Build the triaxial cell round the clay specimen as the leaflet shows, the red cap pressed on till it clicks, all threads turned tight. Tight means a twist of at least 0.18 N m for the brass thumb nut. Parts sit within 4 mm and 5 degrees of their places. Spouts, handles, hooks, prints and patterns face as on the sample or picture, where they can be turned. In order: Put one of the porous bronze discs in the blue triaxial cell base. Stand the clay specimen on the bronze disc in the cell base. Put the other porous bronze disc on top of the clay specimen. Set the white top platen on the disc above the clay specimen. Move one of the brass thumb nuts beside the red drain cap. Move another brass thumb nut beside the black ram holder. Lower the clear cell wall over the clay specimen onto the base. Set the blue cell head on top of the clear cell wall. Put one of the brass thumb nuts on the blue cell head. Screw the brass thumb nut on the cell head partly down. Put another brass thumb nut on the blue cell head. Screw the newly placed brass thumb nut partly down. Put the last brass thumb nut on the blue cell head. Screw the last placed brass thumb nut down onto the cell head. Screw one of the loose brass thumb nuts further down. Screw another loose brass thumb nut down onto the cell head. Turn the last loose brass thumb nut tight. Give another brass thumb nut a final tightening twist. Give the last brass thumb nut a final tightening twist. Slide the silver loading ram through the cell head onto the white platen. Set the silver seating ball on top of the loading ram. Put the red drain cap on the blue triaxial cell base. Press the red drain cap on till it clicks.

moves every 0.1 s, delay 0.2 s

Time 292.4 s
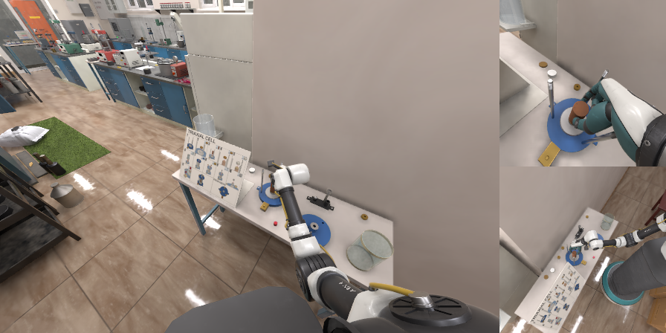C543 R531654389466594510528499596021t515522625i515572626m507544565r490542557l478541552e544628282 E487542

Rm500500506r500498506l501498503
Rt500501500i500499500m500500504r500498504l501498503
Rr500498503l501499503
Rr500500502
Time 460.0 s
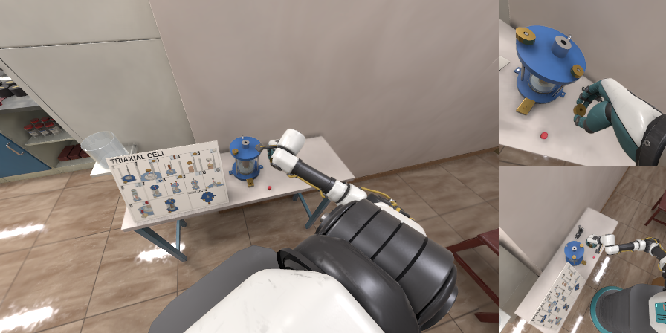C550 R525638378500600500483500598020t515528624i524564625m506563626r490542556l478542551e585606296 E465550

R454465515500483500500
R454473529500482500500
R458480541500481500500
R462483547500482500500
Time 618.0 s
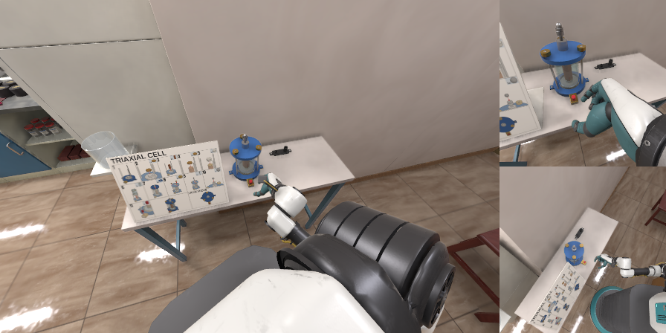C550 R509647345444581519532500595028t515517624i515577626m506543574r490540566l479539560e575623248 E465550

hold
hold
hold
hold
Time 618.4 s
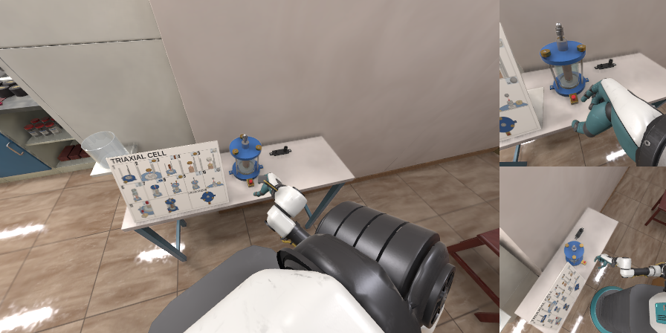C550 R509647345444581519532500595028t515517624i515577626m506543574r490540566l479539560e575623248 E465550

done
